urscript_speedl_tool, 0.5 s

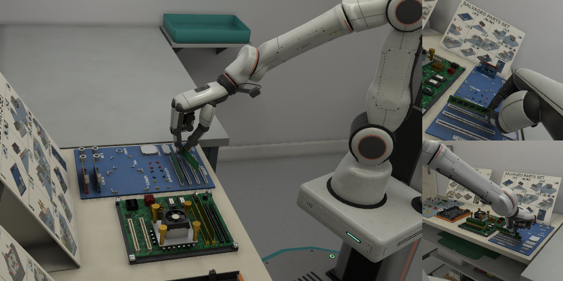R 5 729 1235, -14 96 -22, -96 -19 -20, 0, tips 20 60 175, 24 77 178, 9 64 89, -14 61 79, -31 59 72. Base. Camera 791, 5 49 87, 99 -11 0

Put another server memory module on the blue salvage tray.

speedl(in_tool([-0.010, -0.003, 0.019, 0.00, 0.00, 0.00]), a=5)
rq_move(254)
set_thumb([0.000, 0.000, 0.000])
set_index([0.000, 0.000, 0.000])
set_middle([0.000, 0.000, 0.000])
set_ring([0.000, 0.000, 0.000])
set_little([0.000, 0.000, 0.000])
set_base([0.000, 0.000, 0.000])
